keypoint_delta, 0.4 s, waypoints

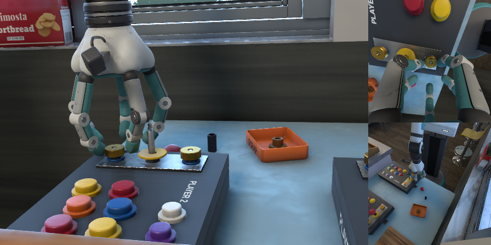R -96 178 549, 0 100 0, -56 0 83, 54, tips 0 -32 145, 35 -10 146, 22 30 147, -21 30 147, -35 -11 146. Base. Camera 1050, -1 28 96, 100 5 0

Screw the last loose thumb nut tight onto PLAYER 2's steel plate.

R497501470509501502489501498t500496501i500499500m500500500r500500500l500500500 B500500500
